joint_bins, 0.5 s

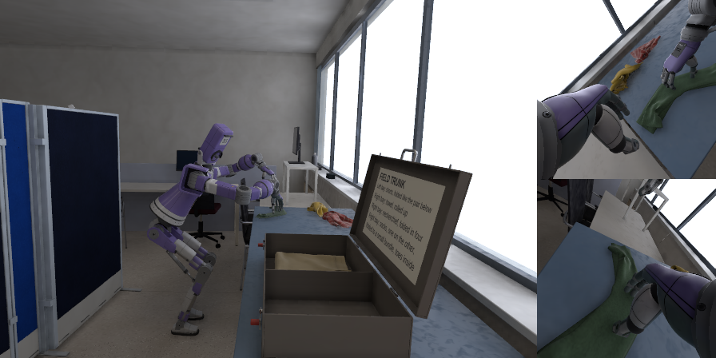R joints 111 23 -74 83 81 -62 -10, 590 36 26, 0 0 -100, 41 91 0, 61, tips 15 9 124, 21 85 125, 4 85 125, -12 85 122. L joints 118 68 -59 109 83 -79 20, 540 270 173, 0 0 -100, -94 34 0, 49, tips 15 -15 125, 21 -79 126, 4 -79 125, -13 -80 122. Torso joints 284. Base. Camera 487 -2355 543, 2 99 -12, 100 -2 3

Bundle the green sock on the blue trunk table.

124 128 127 127 126 131 126 163 128 128 128 128 128 128 128 128 128 128 128 128 128 128 128 128 128 128 128 131 128 128 128 128 128 128 128 128 128 128 128 128 128 128 128 128
